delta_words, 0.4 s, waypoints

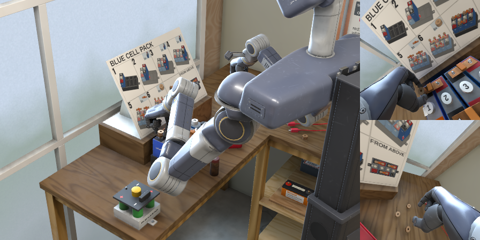R 237 913 1780, 0 100 1, -34 0 94, 16, tips 15 25 124, 16 69 125, 7 43 74, -10 40 66, -21 39 60. L -58 940 1456, 0 100 0, 80 0 -59, 9, tips 17 -29 123, 15 -63 124, 7 -45 70, -10 -42 62, -22 -41 56. Base. Camera 1085, 1 52 85, 100 -1 0

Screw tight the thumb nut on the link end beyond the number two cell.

R right 0t500500500i500500500m500500500r500500500l500500500 L right 0 close 9t497486497i503516496m500500499r500500500l500500500 B500500500
